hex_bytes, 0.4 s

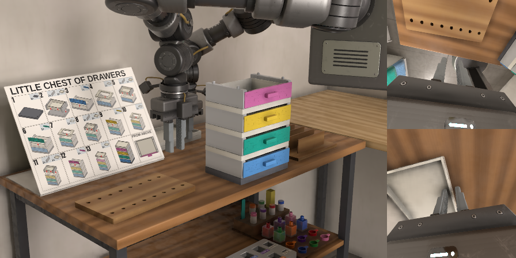R -27 553 1857, 0 100 0, 72 0 -69, 18. L -46 423 1329, 0 100 0, 72 0 69, 24. Camera 1361, 0 28 96, 100 0 0

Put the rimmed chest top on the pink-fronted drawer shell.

8017FD80C800800800FEF800800800800800800C8A
